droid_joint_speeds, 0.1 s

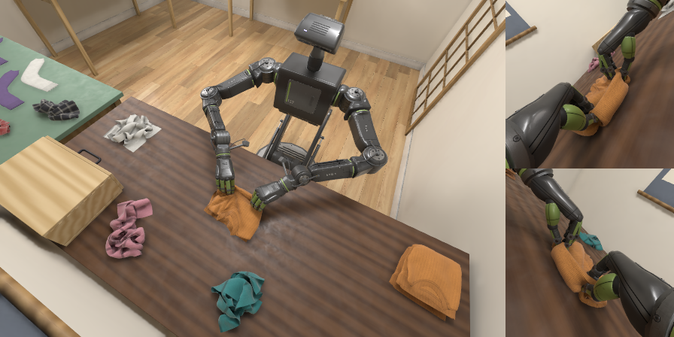R joints 71 38 -72 88 61 -33 16, 636 -77 35, 35 27 -90, 70 56 44, 2, tips 16 37 125, 22 53 127, 5 54 127, -13 47 122, -27 49 109. L joints 83 35 -90 87 55 -26 33, 637 42 37, 35 -27 -90, -70 56 -44, 0, tips 18 -39 125, 22 -55 127, 3 -49 126, -13 -47 121, -28 -49 109. Torso joints 245. Base. Camera 1017 191 886, -51 -23 -83, -48 88 5

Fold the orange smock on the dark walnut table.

[0.00, 0.00, 0.00, 0.00, 0.00, 0.00, 0.00, 0.97, -0.023, -0.245, 0.075, 0.007, 0.182, 0.030, -0.002, 0.155, 0.025, -0.001, 0.095, -0.004, 0.003, 0.114, -0.004, 0.00, 0.00, 0.00, 0.00, 0.00, 0.00, 0.00, 1.00, -0.020, 0.250, 0.080, 0.006, -0.176, 0.035, 0.000, -0.126, 0.020, 0.004, -0.085, 0.001, 0.008, -0.104, -0.004, 0.000, 0.000, 0.000, 0.00]
